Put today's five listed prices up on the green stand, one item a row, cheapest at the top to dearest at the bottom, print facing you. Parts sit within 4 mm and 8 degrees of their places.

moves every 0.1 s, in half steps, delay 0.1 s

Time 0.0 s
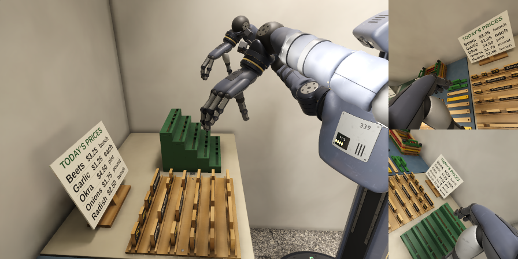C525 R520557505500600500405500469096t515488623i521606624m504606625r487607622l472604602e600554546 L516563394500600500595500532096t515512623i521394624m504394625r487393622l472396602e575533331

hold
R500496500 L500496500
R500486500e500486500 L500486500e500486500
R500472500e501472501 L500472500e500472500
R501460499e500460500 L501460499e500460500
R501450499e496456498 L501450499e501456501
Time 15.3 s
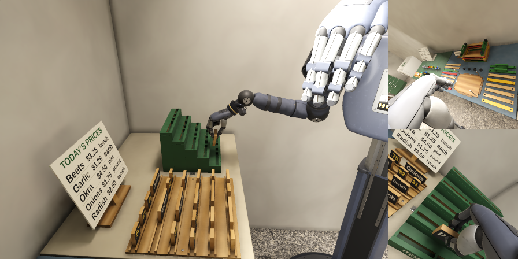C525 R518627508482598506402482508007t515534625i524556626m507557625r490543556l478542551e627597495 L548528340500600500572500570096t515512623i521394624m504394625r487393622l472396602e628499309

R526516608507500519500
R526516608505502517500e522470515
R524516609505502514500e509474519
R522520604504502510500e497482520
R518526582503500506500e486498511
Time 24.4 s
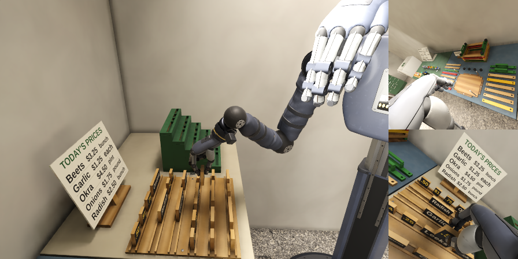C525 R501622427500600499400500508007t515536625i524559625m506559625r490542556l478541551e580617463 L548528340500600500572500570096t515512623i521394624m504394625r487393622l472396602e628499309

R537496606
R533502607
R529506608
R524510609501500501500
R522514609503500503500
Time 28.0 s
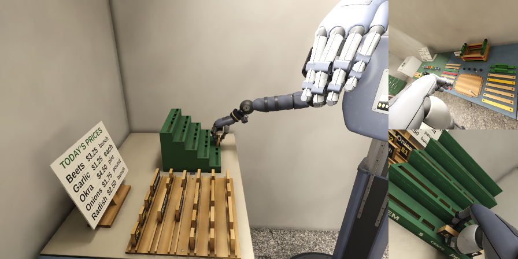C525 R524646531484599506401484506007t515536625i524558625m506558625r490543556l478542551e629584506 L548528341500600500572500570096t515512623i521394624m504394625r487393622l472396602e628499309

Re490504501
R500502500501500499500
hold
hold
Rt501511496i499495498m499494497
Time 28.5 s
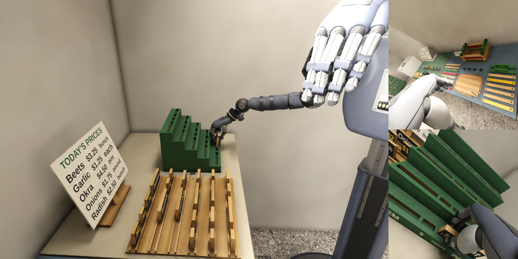C525 R523647532490599502401490506007t515536625i524559625m506558625r490543556l478542551e625586506 L548528340500600500572500570096t515512623i521394624m504394625r487393622l472396602e628499309

R500500500t500504499i500498500m500498499e502512490
R503498500t500499500i500501500m500501500e502520484
R501494499t500498500i500502500m500502500e502518484
R500472494t500497500i500503500m500503500e502520482
R498448483t500496500i500504500m500504500e506512486
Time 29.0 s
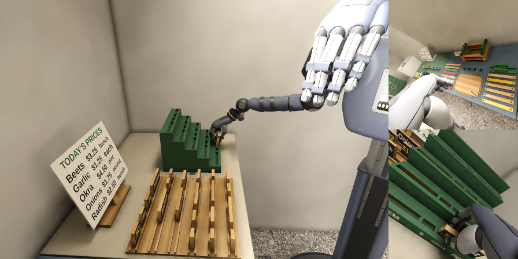C525 R523647532490599502401490506011t515535625i524561626m506560626r490543556l478542551e625589504 L548528340500600500572500570096t515512623i521394624m504394625r487393622l472396602e628499309

R491442453t500495500i500504500r500498504l500498504e510506490
R486450425i499502500m500502500l500499503
R481462405499500501500t500496500i499502500m500502500r500498507l501498506
R480474398500500503500l501499502
R480480395500500503500t500499500i500501500r500500502l501498503
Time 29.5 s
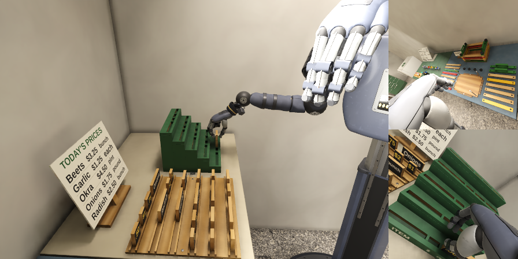C525 R520634517490599502401490506021t515529625i524565625m506564626r490541560l478540554e627592500 L548528340500600500572500570096t515512623i521394624m504394625r487393622l472396602e628499309

R480480395500500503500r500500502l501499503
R478480396r500500502
R478482396499500501500
R478484396r500500502l500500501
R480484395e459524484
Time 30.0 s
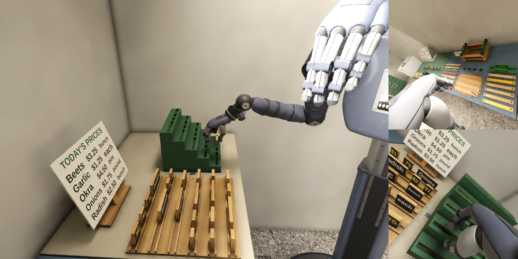C525 R514629489487599502401487506023t515528625i524566625m506565626r490541564l479539559e622602492 L548528340500600500572500570096t515512623i521394624m504394625r487393622l472396602e628499310

R480488395499500499500r500499501e451522489
R478492396e443530475
R478494396499500496500e437536458
R478498393499500496500e435534449
R478502393499500496500
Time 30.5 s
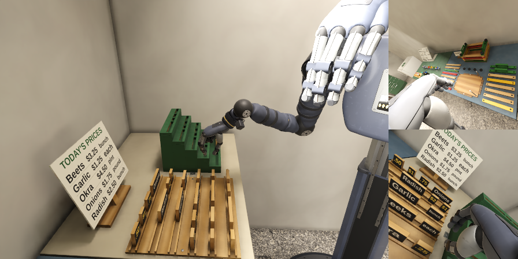C525 R508626461489599502401489507023t515528625i524566625m506565626r490540566l479538559e608610484 L548528341500600500572500570096t515512623i521394624m504394625r487393622l472396602e628499310

R478506396499500496500
R478508396499500496500
R478512396500500494500
R478516396499500493500
R478520396499500493500
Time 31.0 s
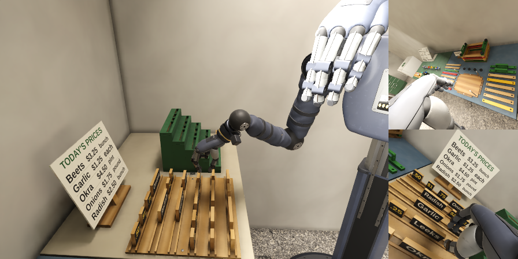C525 R502628432493600501401493507023t515528625i524566625m506565626r490540566l479538559e591617468 L548528340500600500572500570096t515512623i521394624m504394625r487393622l472396602e628499310

R478520396497500494500e452504432
R478520396497500494500e447498445
R480520398499500496500e446492449
R480522398500500497500e452490444
R480522398e452486449
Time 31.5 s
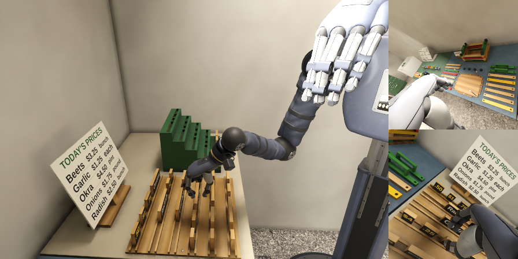C525 R496633404499600500400499508023t515528625i524566625m506565626r490540566l479538559e577618451 L548528340500600500572500570096t515512623i521394624m504394625r487393622l472396602e628499310

R482524403499500499500e457486450
R485530426e471488461
R490534449e484492477
R496522476
R500508494
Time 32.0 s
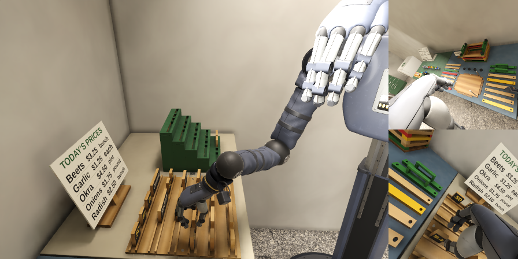C525 R491641382500600501400500508023t515528625i524566625m506565626r490540566l479538559e567615439 L548528340500600500572500570096t515512623i521394624m504394625r487393622l472396602e628499309

hold
hold
R500522500
R500544500t500506500i500496500m500495500
R500546500i500495500m500494500
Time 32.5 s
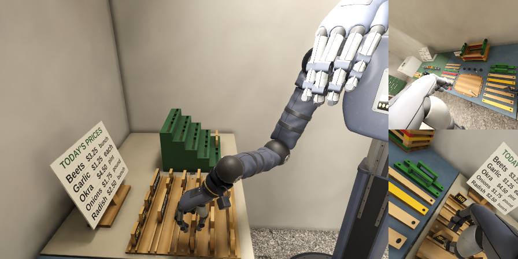C525 R491643381500600500400500508023t515528625i524566625m506565626r490540566l479538559e568615439 L548528340500600500572500570096t515512623i521394624m504394625r487393622l472396602e628499309

R500530500t500506500i500495500m500494500
R501514501t500506500i500494500m500494500
R501504501t500506500i500495500m500494500
R500500500t500501499i500494499m500499499
Rt500506498i500498499m500497498
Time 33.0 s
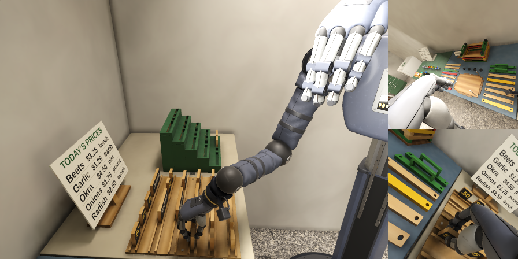C525 R491651381500600500400500508009t515535625i524559626m507558627r490540566l479538559e569615439 L548528340500600500572500570096t515512623i521394624m504394625r487393622l472396602e628499309

Rt501512496i499497498m499495497r500501498l500501499
Rt502518494i499495498m499492497r500500497l501500497
R500494500i498494498
R500470500i499493498r500500497l501501497
R500442500t501515495m500492496r500500497l501500497
